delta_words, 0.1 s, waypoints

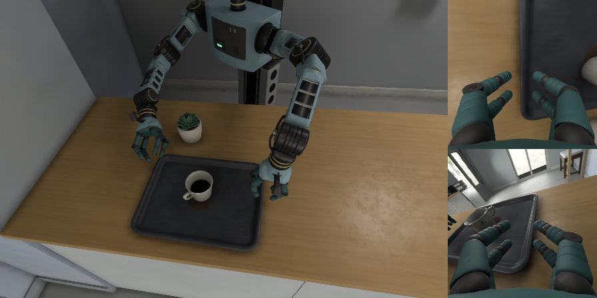R -279 648 526, 17 33 -93, -94 35 -5, 36, tips 18 -26 131, 19 26 131, -19 26 131, -19 -26 131. L 87 661 385, -21 98 -5, -96 -20 18, 32, tips 19 24 131, 19 -25 131, -19 -24 131, -19 25 131. Camera 716, -4 77 64, 100 5 0

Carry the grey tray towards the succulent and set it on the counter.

R left 5 up 8 away 7 open 39t500476500i500523500m500523500r500476500 L right 5 up 7 away 5 tipnear 1 open 40t500525500i500476500m500476500r500524500
